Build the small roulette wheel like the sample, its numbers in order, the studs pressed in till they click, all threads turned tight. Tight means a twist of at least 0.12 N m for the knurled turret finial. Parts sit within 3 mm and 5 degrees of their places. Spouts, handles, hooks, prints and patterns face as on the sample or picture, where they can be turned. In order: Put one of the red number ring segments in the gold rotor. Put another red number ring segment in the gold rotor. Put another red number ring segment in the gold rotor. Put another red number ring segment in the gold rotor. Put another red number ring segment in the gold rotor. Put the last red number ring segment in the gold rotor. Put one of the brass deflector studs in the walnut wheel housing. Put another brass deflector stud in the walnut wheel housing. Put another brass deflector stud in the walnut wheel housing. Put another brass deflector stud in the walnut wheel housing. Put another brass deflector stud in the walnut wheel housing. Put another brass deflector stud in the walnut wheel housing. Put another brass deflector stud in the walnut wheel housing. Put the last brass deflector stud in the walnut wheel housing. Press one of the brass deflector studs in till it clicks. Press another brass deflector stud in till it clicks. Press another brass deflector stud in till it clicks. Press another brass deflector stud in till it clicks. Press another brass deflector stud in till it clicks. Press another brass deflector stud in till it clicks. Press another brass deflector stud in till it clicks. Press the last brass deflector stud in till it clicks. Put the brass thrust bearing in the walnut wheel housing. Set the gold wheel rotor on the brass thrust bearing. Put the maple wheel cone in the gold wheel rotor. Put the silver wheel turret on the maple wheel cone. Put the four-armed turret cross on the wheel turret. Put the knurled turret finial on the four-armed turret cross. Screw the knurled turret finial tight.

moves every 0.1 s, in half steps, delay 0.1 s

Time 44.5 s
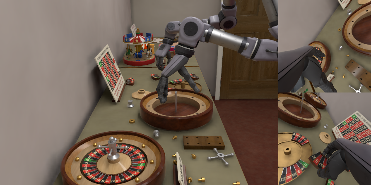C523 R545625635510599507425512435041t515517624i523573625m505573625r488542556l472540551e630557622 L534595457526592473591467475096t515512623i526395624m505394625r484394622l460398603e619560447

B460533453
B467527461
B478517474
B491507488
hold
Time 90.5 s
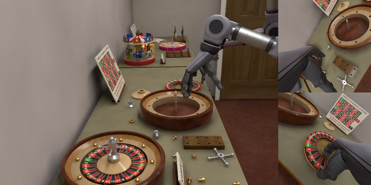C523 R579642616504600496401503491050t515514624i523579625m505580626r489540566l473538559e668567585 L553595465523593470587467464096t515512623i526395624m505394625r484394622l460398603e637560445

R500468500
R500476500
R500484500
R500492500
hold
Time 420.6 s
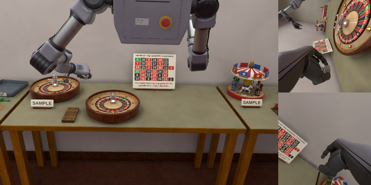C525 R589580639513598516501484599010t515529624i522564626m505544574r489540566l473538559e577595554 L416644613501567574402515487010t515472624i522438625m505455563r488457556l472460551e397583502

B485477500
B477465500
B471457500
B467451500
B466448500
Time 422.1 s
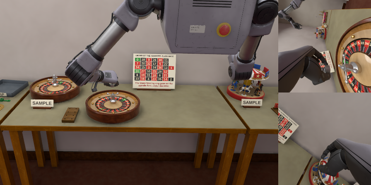C525 R635580610513598516501484599010t515529624i522564626m505544574r489540566l473538559e622595525 L462645585501567574402516487010t515472624i522438625m505455563r488457556l472460551e442583473

hold
hold
L500512500
L501526497
L502526499
L501522497
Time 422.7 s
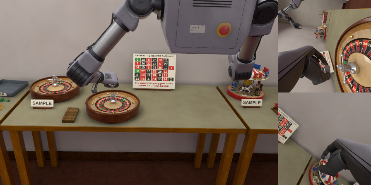C525 R635580610513598516501484599010t515529624i522564626m505544574r489540566l473538559e622595525 L462648584501567574402516487010t515472624i522438625m505455563r488457556l472460551e445585474

L500514500
L500512500
hold
hold
hold
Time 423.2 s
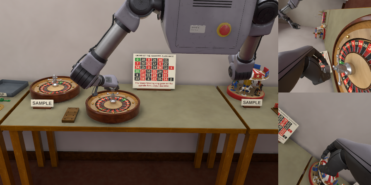C525 R635580610513598516501484599010t515529624i522564626m505544574r489540566l473538559e622595525 L462651584501567574402516487010t515472624i522438625m505455563r488457556l472460551e446587475

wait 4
L497500499
L496500500
hold
hold
hold
L502506499504500498500
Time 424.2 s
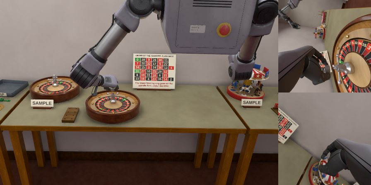C525 R635580610513598516501484599010t515529624i522564626m505544574r489540566l473538559e622595525 L461651585501567574402516487010t515472624i522438625m505455563r488457556l472460551e446586475

L501514497507500496500
L501516497507500496500
L499512498
L500510500
L500508500
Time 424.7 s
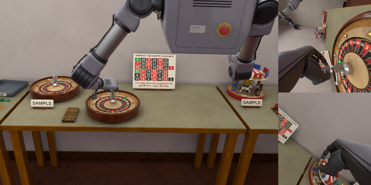C525 R635580610513598516501484599010t515529624i522564626m505544574r489540566l473538559e622595525 L462654584502564577402518488010t515472624i522438625m505455563r488457556l472460551e447588476

L500508500
L500508500
L500508500
L500508500
L500508500
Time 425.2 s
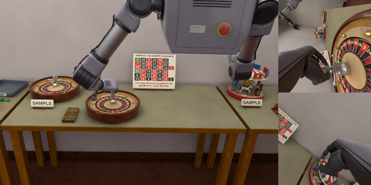C525 R635580610513598516501484599010t515529624i522564626m505544574r489540566l473538559e622595525 L462656584503564577402518488010t514472624i522438625m505455563r488457556l472460551e448588477

hold
Lt506479493
hold
hold
hold
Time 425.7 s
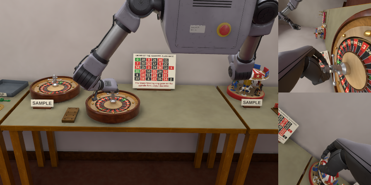C525 R635580610513598516501484599010t515529624i522564626m505544574r489540566l473538559e622595525 L462656585503564577402518488009t514471624i522438625m505455563r488457556l472460551e448588477

L501504497
L500504500
hold
L498500501
hold
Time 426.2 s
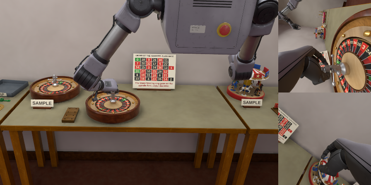C525 R635580610513598516501484599010t515529624i522564626m505544574r489540566l473538559e622595525 L462656585503564577402518488009t516471624i522437625m505455563r488457556l472460551e448589477

L496500497
L498500496
hold
L500500496
L501500497
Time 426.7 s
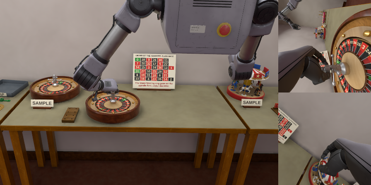C525 R635580610513598516501484599010t515529624i522564626m505544574r489540566l473538559e622595525 L462656584502564577402518488009t516470624i522437625m505455563r488457556l472460551e448589477

hold
L502500499
L503500501
L501500502
L498500501
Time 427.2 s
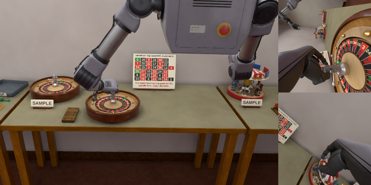C525 R635580610513598516501484599010t515529624i522564626m505544574r489540566l473538559e622595525 L462656585502564577402518488009t516470624i522437625m505455563r488457556l472460551e449589477

L496500500
hold
L496500497t504482494i498519493
L497500495
L499500494
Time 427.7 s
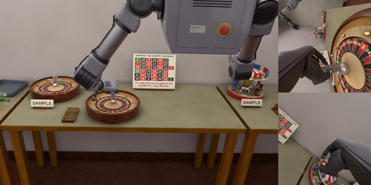C525 R635580610513598516501484599010t515529624i522564626m505544574r489540566l473538559e622595525 L462656584503564577402518488009t516470624i522436625m505455563r488457556l472460551e448589477

L500500496
L503500496
L504500498
hold
L503500501
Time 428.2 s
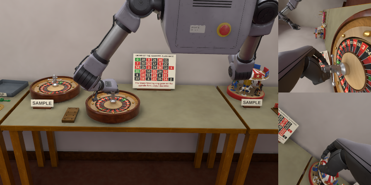C525 R635580610513598516501484599010t515529624i522564626m505544574r489540566l473538559e622595525 L462656584502564577402518488009t516470624i522437625m505455563r488457556l472460551e449589477

L500502500
L497502499
hold
hold
hold
Lt502490497i499509497
